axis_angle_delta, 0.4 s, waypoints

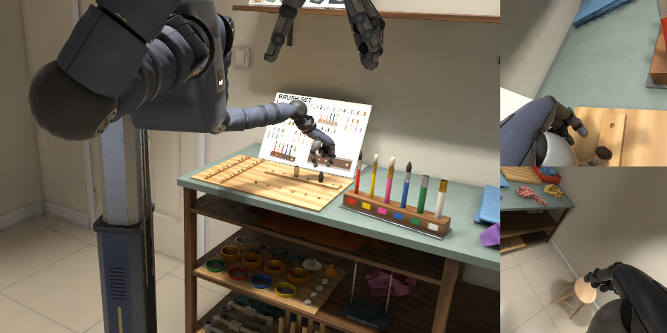R 315 -469 582, 0 0 -100, 100 0 0, 96, tips 15 -12 123, 21 106 124, 4 106 125, -13 107 122, -28 104 102. L 415 583 89, 0 -1 -100, -97 -24 0, 18, tips 15 -24 124, 16 -70 125, 6 -44 74, -9 -40 66, -22 -39 60. Base. Camera 282 -1073 643, -7 94 -33, 100 9 3

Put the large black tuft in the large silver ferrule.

right position: 0.0 0.0 0.0
left position: 0.0 0.0 -2.9; gripper: 1.4; thumb: 0.0 -0.2 0.0; index: 0.0 0.2 0.0; middle: -0.1 0.0 0.0; ring: -0.1 0.0 0.0; little: 0.1 0.0 0.0
base: 0.0 0.0 0.0
